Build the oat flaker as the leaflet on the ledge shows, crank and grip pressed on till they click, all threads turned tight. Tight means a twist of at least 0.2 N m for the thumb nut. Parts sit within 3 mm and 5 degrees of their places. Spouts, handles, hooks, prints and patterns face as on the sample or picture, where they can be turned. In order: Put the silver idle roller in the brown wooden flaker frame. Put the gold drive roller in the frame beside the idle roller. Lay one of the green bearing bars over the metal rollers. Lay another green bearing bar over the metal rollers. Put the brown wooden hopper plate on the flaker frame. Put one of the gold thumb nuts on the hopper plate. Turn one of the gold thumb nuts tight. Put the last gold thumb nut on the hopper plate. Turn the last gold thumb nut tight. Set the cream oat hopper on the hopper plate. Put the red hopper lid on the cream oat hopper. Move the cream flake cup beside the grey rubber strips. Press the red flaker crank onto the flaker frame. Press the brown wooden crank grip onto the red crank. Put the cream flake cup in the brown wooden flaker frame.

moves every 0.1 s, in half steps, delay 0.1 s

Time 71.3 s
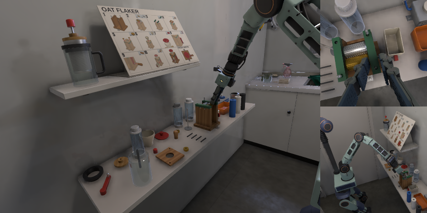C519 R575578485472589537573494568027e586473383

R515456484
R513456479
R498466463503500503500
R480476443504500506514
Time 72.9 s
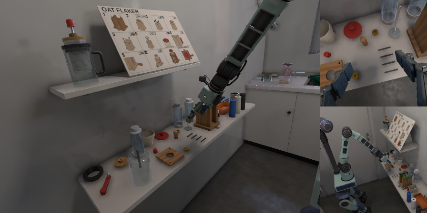C519 R535580435463581545575497566100e595458355

R474512475e465508475
R475512477501500503500e462510470
R475512477e464512471
R468518468501500503507e455518461
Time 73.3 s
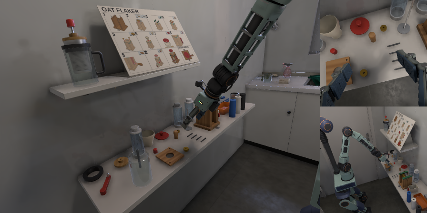C519 R529583430462581546575498567101e588460351

R450528452502500505500e434530439
R438536439e422542420
R434540433505502504500e424550410
R438542433504502506500e430558410
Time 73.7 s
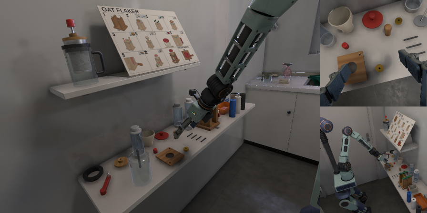C519 R518590418460579546575499567108e575466338

R441546436504500506500e435568403
R450544446504500506500e446572408
R465536465e462560433
R479524481e477538465
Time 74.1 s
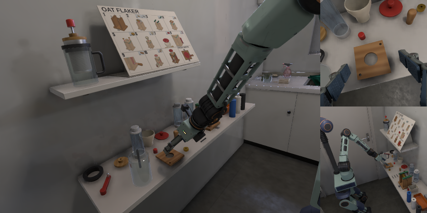C519 R506599405457576549575500566107e561480318

R490514492
hold
hold
hold
R496512511
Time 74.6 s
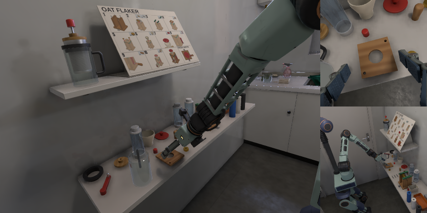C519 R504601404457576549575500566107e558485314

R490524520
R485530522500502500500
R485528522
R484526518
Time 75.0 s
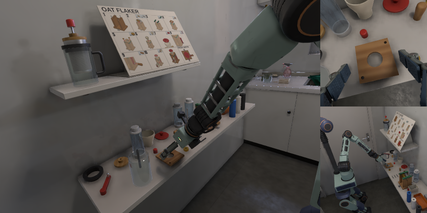C519 R502606407457576549575500566107e554489316

R488522515
R489516511
R494514509
R496508505
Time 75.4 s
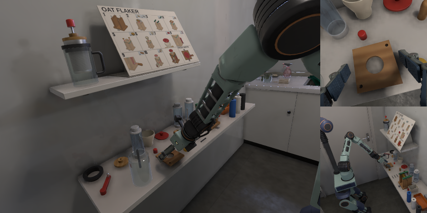C519 R499611410457576549576500566108e549495318

hold
hold
R500500500500500500474
hold
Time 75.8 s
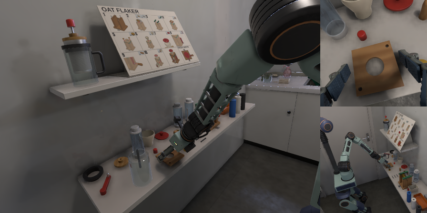C519 R498612411457576549575500566108e548496319

hold
hold
hold
hold
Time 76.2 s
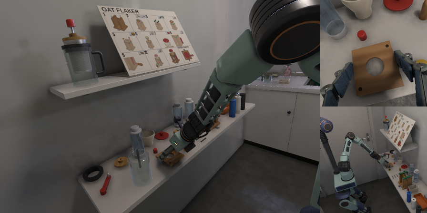C519 R498612411457576549575500566091e548496319

hold
hold
R503484497
R507464492
R519452484
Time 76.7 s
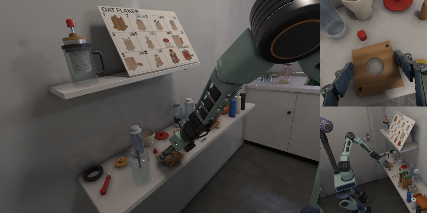C519 R498610411457576549576500566091e549495319

R533448483
R552450503
R566454528
R573456548
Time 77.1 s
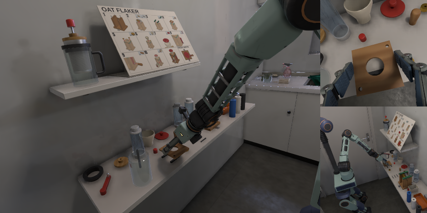C519 R506600409457576549576500565091e558483318

R573452559500498500500
R569450564
R569448566
R565448569500500500500
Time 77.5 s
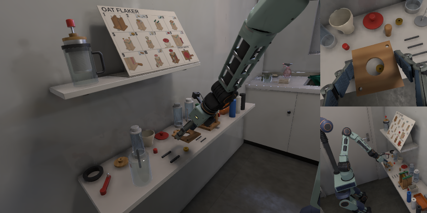C519 R522589421456576549575500566091e567472328

R563448570500498500500
R562450572
R562450572e559470551
R563454574501500498500e544482541
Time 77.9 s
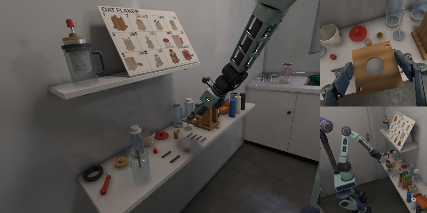C519 R537578436456576548574500567091e582462343

R566458573e529492535
R570464573e513500533
R573470572
R572482569
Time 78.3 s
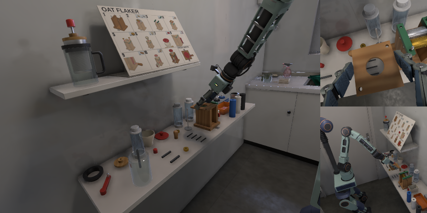C519 R552568452456576548574500567091e589460351

R569492564503500499500
R551500550
R531504536
R512504520
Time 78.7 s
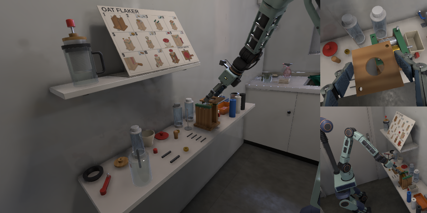C519 R566566466456576549574499568091e587462361

hold
R500500500
hold
R499500502
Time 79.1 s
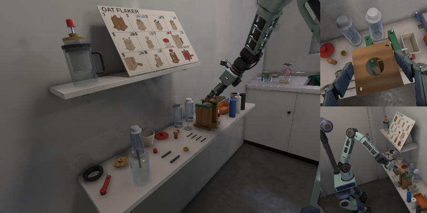C519 R568567468457576549574498567091e586463363

R494500515498500499500
R490502531498498499500e473522524
R488504542e468528532
R485504548
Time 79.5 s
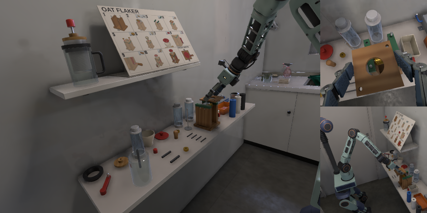C519 R567567473457577548573499568091e583466366

R487506544
R487510538
R490512531
R494512521499500502500
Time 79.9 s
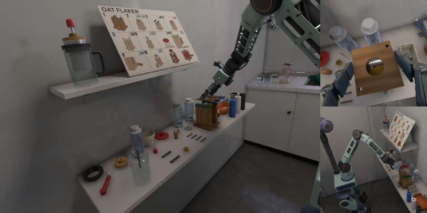C519 R564569482457576548573499568091e578472373

R497508512
hold
hold
hold
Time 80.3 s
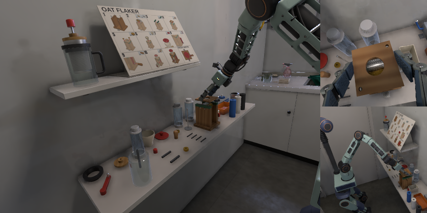C519 R563570484456576547573500568091e577474377

hold
R500500500
R500504500
R500510500503500499500
R500512500
R498510499
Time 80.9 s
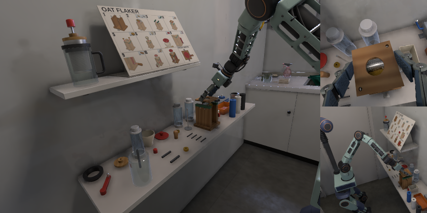C519 R563571484456576548573499568091e576474377

R500510500
R500512500
R500512500
R500512500
